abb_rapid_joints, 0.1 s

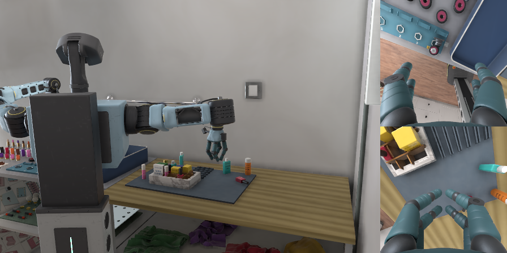R joints 64 106 -71 109 95 -81 50, 340 -509 136, 2 2 -100, 69 -72 0, 5, tips 19 -10 131, 19 11 131, -19 11 131, -19 -11 131. L joints 110 53 -99 89 -78 98 -54, 508 285 254, 0 0 -100, 0 -100 0, 112, tips 19 66 131, 19 -66 131, -19 -66 131, -19 66 131. Torso joints 660. Base. Camera -1180 -402 599, 98 1 -20, 0 -100 -2
T_ROB_R: MoveAbsJ [63.9,105.6,-71.1,109.1,95.3,-80.6,50.4], vmax, fine, tool0;
T_ROB_R: g_MoveTo 5.2;
T_ROB_R: Set_thumb [18.9,-10.4,131.2];
T_ROB_R: Set_index [18.6,11.0,131.2];
T_ROB_R: Set_middle [-18.6,10.7,131.1];
T_ROB_R: Set_ring [-18.6,-10.5,130.6];
T_ROB_L: MoveAbsJ [110.2,53.2,-98.7,89.1,-78.1,97.7,-54.2], vmax, fine, tool0;
T_ROB_L: g_MoveTo 111.7;
T_ROB_L: Set_thumb [18.6,66.1,131.0];
T_ROB_L: Set_index [18.6,-66.1,131.0];
T_ROB_L: Set_middle [-18.6,-66.1,131.0];
T_ROB_L: Set_ring [-18.6,66.1,131.0];
Set_torso [660.4];
Set_base [0.0,0.0,0.0];

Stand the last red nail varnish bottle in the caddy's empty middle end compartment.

T_ROB_R: MoveAbsJ [65.7,111.5,-77.6,103.6,105.8,-70.1,38.0], vmax, fine, tool0;
T_ROB_R: g_MoveTo 23.3;
T_ROB_R: Set_thumb [18.9,-19.4,131.2];
T_ROB_R: Set_index [18.6,19.2,131.1];
T_ROB_R: Set_middle [-18.6,18.9,131.0];
T_ROB_R: Set_ring [-18.6,-19.2,130.5];
T_ROB_L: MoveAbsJ [110.2,53.3,-98.7,89.2,-78.1,97.7,-54.2], vmax, fine, tool0;
Set_base [0.0,-0.1,0.0];
